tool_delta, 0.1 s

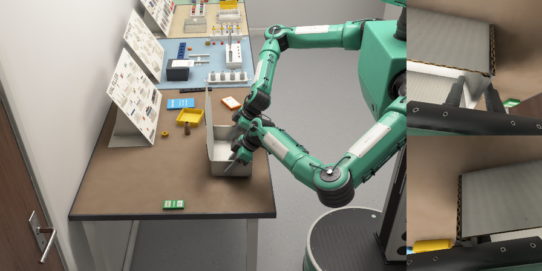R 62 1050 1469, -55 83 3, -5 0 -100, 9. L 44 1030 1245, -58 82 4, -5 1 -100, 35. Base. Camera 1075, -3 58 82, 100 5 0

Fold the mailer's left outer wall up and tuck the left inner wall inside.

R502496506501496499491 L500502503498500500465 B500500500
